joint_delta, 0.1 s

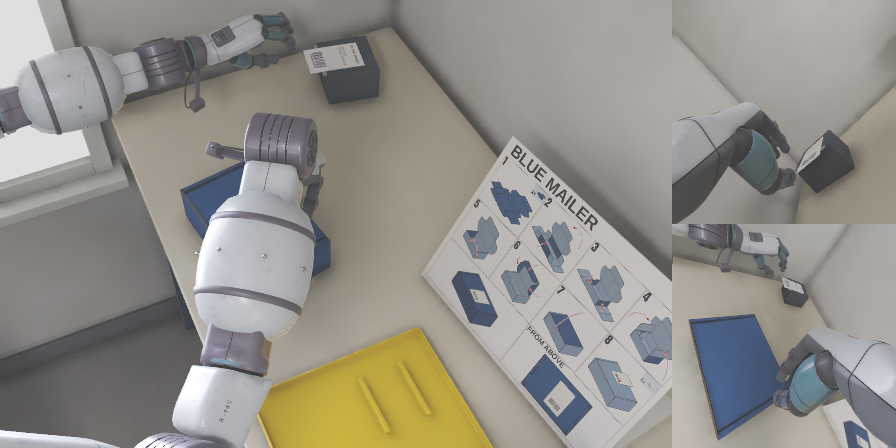R joints 55 22 -40 93 42 -86 7, 733 -52 157, -13 -9 -99, 82 55 -16, 15, tips 21 37 153, 29 72 154, 6 73 155. L joints 46 29 -29 64 -16 -4 41, 970 344 123, 77 6 -63, -62 26 -74, 28, tips 22 -33 153, 30 -82 155, 6 -82 154. Torso joints 553. Base. Camera 290 -752 1141, 38 51 -77, 80 -60 0

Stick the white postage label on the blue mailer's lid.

R500500500501500499500497t500504501i501501501m500500499 L499499501500499500499499t500500500i500501500m500500500 B500500500
